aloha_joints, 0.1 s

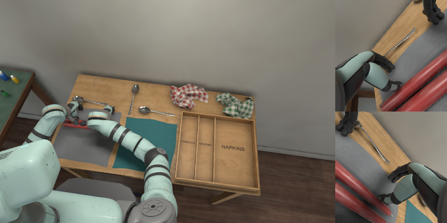R joints 51 5 -57 78 35 -98 99, 493 70 12, 2 0 -100, 100 0 2, 43, tips 12 12 104, 18 67 105, 3 68 105. L joints 17 23 -14 106 37 -88 50, 494 226 13, 2 0 -100, -100 1 -2, 35, tips 12 -16 105, 18 -63 106, 3 -63 105. Torso joints 269. Base. Camera 56 -245 985, 47 3 -88, 13 -99 3
[0.302, 0.405, -0.246, 1.848, 0.648, -1.545, 0.879, 0.43, 0.012, -0.016, 0.105, 0.018, -0.063, 0.106, 0.003, -0.063, 0.105, 0.888, 0.080, -0.989, 1.365, 0.605, -1.708, 1.732, 0.53, 0.012, 0.012, 0.104, 0.018, 0.067, 0.105, 0.003, 0.068, 0.105, 0.269, 0.000, 0.000, 0.000]

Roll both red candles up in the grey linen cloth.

[0.298, 0.405, -0.252, 1.839, 0.633, -1.522, 0.875, 0.36, 0.014, -0.021, 0.104, 0.018, -0.059, 0.105, 0.003, -0.061, 0.105, 0.887, 0.081, -0.999, 1.357, 0.593, -1.694, 1.734, 0.31, 0.014, 0.027, 0.102, 0.017, 0.057, 0.104, 0.004, 0.062, 0.104, 0.268, 0.000, 0.000, 0.000]
